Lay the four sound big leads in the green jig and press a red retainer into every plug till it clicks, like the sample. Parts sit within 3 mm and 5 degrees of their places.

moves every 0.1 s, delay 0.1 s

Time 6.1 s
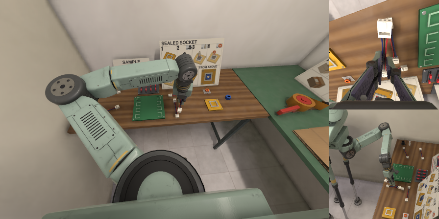C552 R520612355509596525403503525007e432558312

R464500491497530500500e472523466
R464499491498530499500
R464500491499530498500
R464500491499529497500
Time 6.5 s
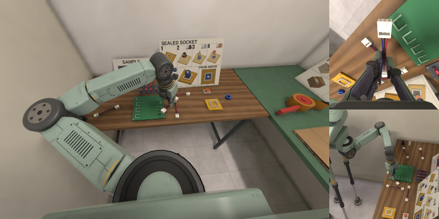C552 R505612352519597515422505563007e419567297

R464500491500529497500
R463500491501530497500
R464500491501530496500
R465502491502529495500
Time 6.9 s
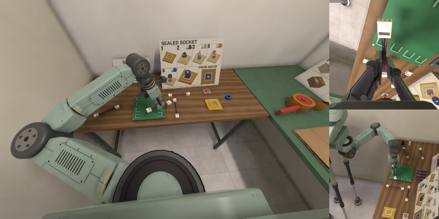C552 R491612348529596506454508589007e412576283

R464508491502527494500
R468516492502523495500
R478523494502515497500
R490525497
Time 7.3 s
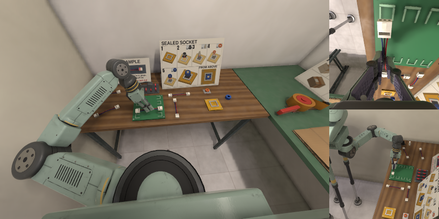C552 R477616345537593497489508599007e410586273

R498517499
hold
hold
hold
